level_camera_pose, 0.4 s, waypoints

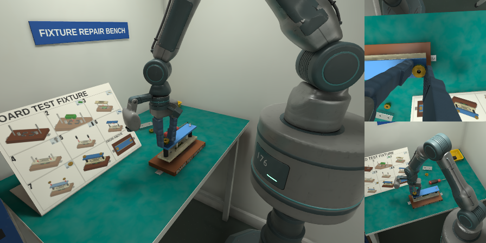R -73 373 613, 0 100 -1, -79 0 -62, 28. Base. Camera 483, 0 43 90, 100 0 0
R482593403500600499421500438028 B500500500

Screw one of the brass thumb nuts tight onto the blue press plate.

R482593407499600500404499528026
